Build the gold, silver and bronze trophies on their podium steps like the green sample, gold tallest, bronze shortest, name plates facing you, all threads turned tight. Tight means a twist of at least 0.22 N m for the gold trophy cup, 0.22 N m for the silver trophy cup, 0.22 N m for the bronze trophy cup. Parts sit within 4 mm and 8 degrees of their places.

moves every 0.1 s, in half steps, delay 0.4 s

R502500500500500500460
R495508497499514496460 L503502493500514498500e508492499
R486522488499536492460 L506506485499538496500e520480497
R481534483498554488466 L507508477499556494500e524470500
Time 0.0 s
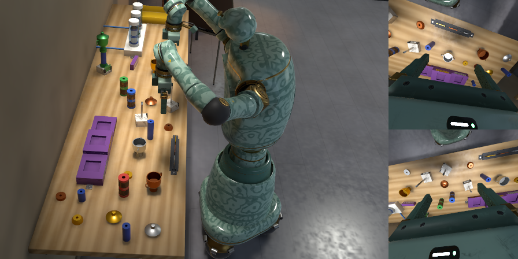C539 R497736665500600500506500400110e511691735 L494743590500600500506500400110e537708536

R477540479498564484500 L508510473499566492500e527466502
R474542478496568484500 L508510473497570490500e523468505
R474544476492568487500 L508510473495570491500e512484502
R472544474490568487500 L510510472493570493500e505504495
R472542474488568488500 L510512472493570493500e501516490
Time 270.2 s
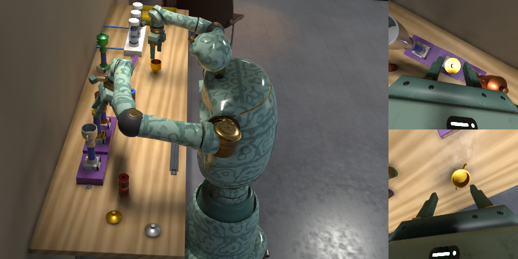C539 R477783747500600500532500595078e547738735 L427761594452587487474500597050e471721531

R499508506 L553528407500456500500
L555528409500454500500
L555528409500454500500
L555530409500454498500
R502498500 L557530409500452498500
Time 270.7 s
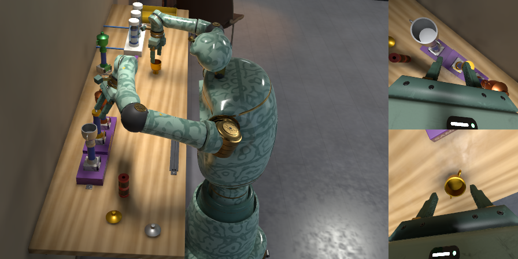C539 R477791752500600500532500595078e547738735 L436757578456586475450499587050e475710521

L557528409498452498500e527484450
L558528411498454498500e527490450
L558530411500454498500
L558530411500454498500
L558528411498454500500
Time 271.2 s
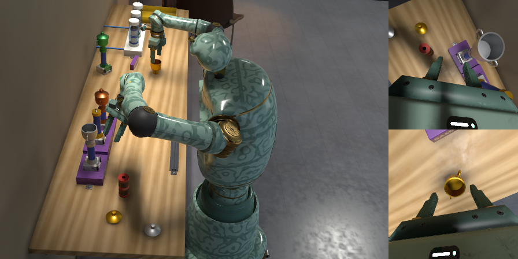C539 R477791752500600500532500595078e547738735 L451765553471587459418499557050e483703507

L560528412498454500500
L560530412500454498500
L558530413500454498500
L560528412500454498500
L560528414498454500500e558540429
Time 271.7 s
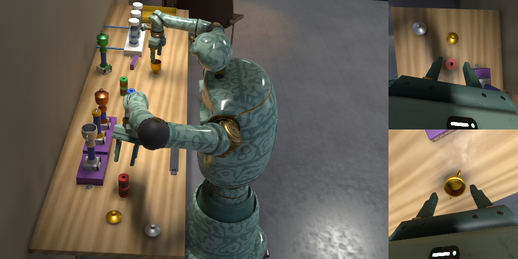C539 R477791752500600500532500595078e547738735 L466773529490587451402499518050e492701492

L560530414498454500500e566562424
L560530412498454498500e576568426
L555528421500458498500e580566438
L545524437498464498500e568556454
L532516457498476498500e545542475
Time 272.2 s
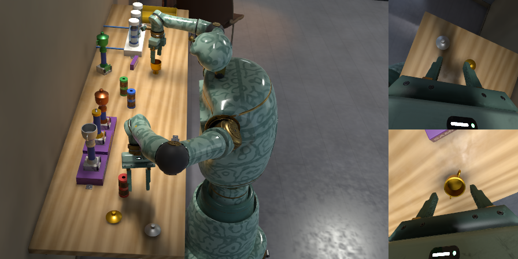C539 R477791752500600500532500595078e547738735 L482781506512587452403499475050e508711473

hold
L505502495498498500500
hold
hold
L500498500
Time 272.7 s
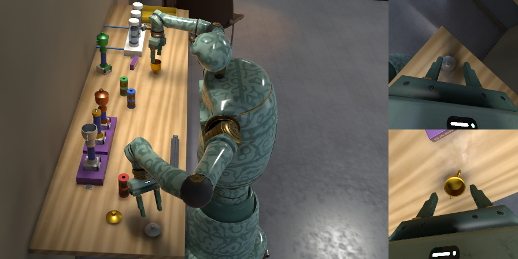C539 R477791752500600500532500595078e547738735 L492786492525587457413500450050e524724462

hold
hold
hold
R500532502
R501560506
R503554506
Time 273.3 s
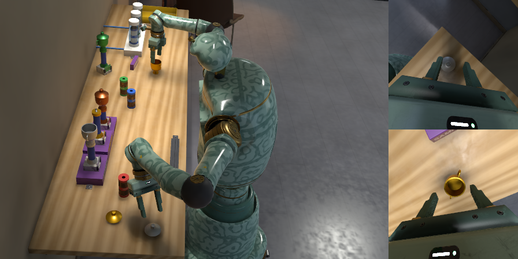C539 R477791752500600500532500595078e547738735 L492786492525586456413500450050e523724462

R502532502500502500500
R502514500
hold
hold
R500498500
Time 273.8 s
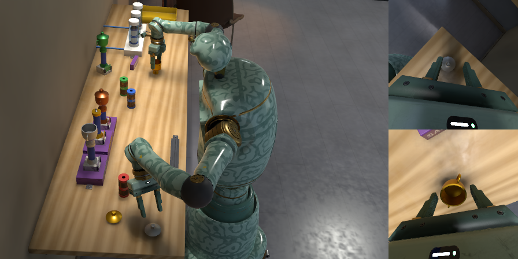C539 R478802753500600500533500595078e547739735 L492786492525586456413500450050e523724462

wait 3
R502498500500500500460
R502498500500500500460
R500500500500500500460
R500500500500500500490
R500480498500498500490
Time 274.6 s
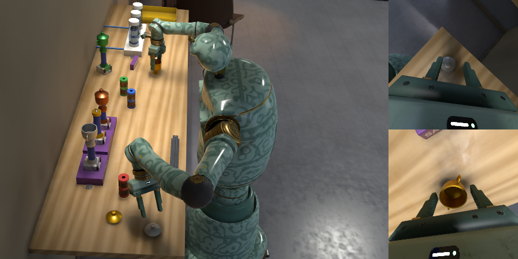C539 R478802753500600500533500595069e547739735 L492786492525586456413500450050e523724462

R499446492500496500490
R492422475500488500500
R485418454500476500500
R478430433500466500500
R472448417500458500500
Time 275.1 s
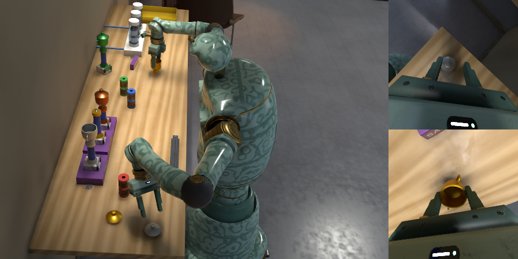C539 R477797752500600500531500595055e547738735 L492786492525586456413500450050e523724462

R468460410500454500500
R468464406498452500500
R470466405498452498500
R470466405500454498500
R468464406500454500500e444478490
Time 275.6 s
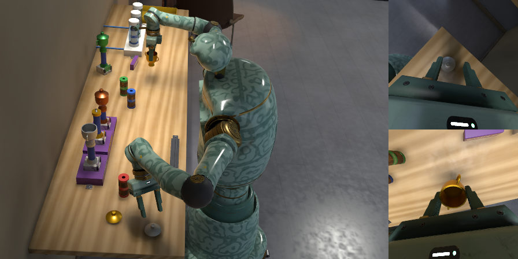C539 R471780733500600501498499600055e542736735 L492786492525586456413500450050e523724462

R468464406498452500500e441474486
R470466407498452500500e439474483
R468468408500454500500e436474479
R468466408500454500500
R468464406498452500500
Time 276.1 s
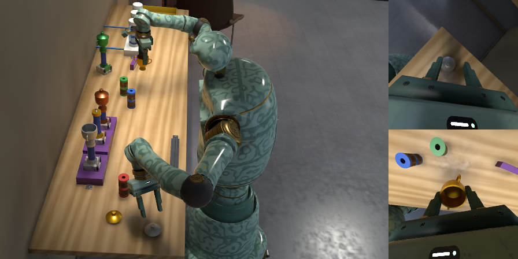C539 R461770707500600500454500589055e527731732 L492786492525586456414500450050e523723462

R470462407498452500500
R470464407500454502500
R468466408500454502500
R468466408498454500500
R468466408498454500500
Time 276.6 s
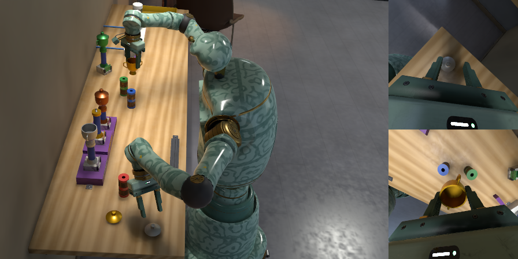C539 R452761681501600500420501559055e508723723 L492786492525586456413500450050e523724462

R468466408498454500500
R470464405500452500500
R470464407500452502500
R468466408498454502500
R468466408498454500500
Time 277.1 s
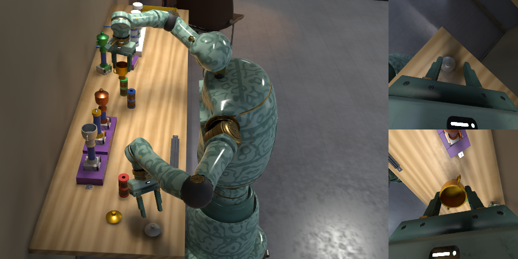C539 R443752656501600500402501519055e491714706 L492786492525586456413500450050e523724462

R468466408498454500500
R468466408498454502500
R468466408500454502500
R468466408500452502500
R468474408498452502500
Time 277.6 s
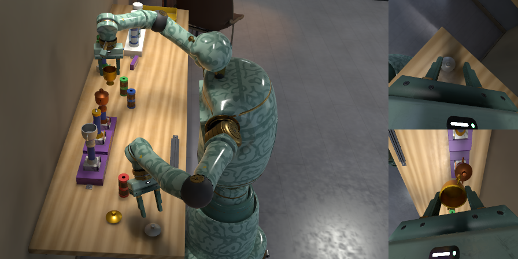C539 R434743630501600500404501473055e480705682 L492786492525586456413500450050e523724462

R466492408498454502500
R471518425498462502500
R483550456500478502500
R491554483500490500500
R496526499
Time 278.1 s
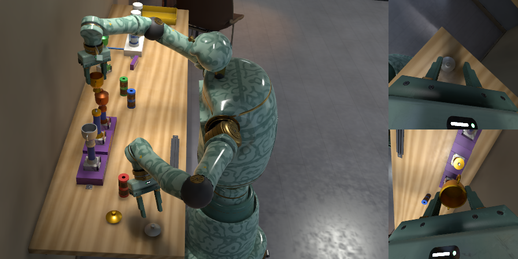C539 R426736606501600500422501437055e478700656 L492786492525586456413500450050e523724462

R500504500
hold
hold
hold
hold
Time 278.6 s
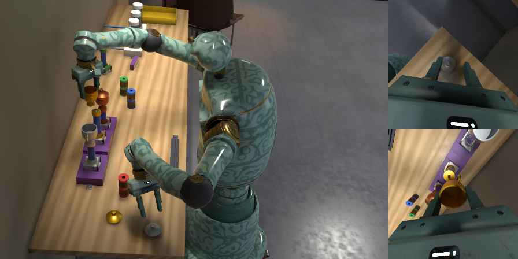C539 R422745597501600500433501426055e476706642 L492786492525586456413500450050e523724462

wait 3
R502498502
hold
hold
R500498502
hold
hold
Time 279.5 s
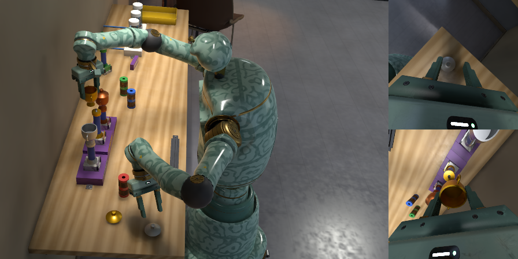C539 R422745597501600500433501426055e476706642 L492786492525586456413500450050e523724462

R516504496
R527508492
R525508492
R517506493
R510506497
R504506499
R502508500
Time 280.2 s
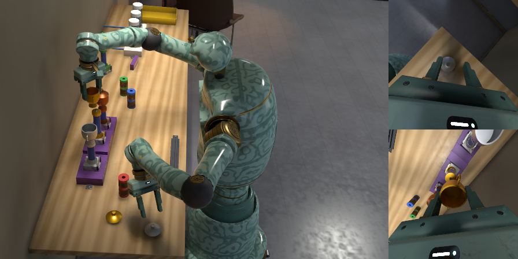C539 R425746596500600500433500426055e476705646 L492786492525586456413500450050e523724462

R500510500
R500510502
R502508502
hold
hold
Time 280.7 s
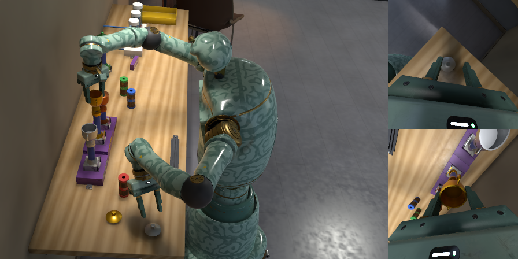C539 R427748595501600500433501426055e475706647 L492786492525586456413500450050e523724462

hold
hold
hold
hold
hold
R500500500
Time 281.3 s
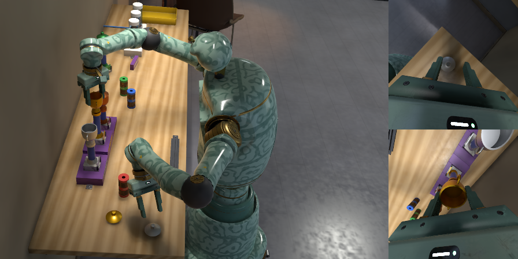C539 R427750596500600500433501426055e475707648 L492786492525586456413500450050e523724462

R500502500498508500500
R502502500498546500500e493510505
R500502502500588500500
R500502500500608500500
R500502502500612500500
R500502502500612500500
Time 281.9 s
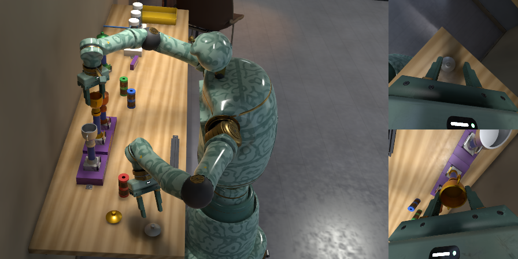C539 R427750596500600500423500437055e474708648 L492786492525586456413500450050e523724462

R500502502500612500500e494514503
R500502502502612500500
R500502502502612500500
R500502502502610500500
R500502502502610500500
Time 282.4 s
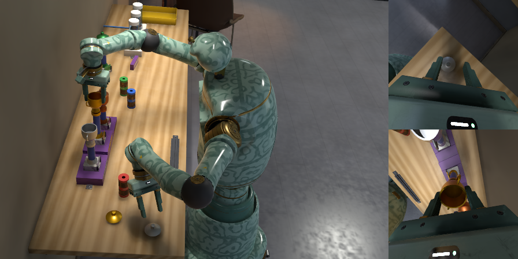C539 R427750595500600500406500535055e473710649 L492786492525586456414500450050e523724462

R500502502502612500500e493518497
R500502502502612498500
R500502502502610498500
R502502502502610498500
R502502502502612500500
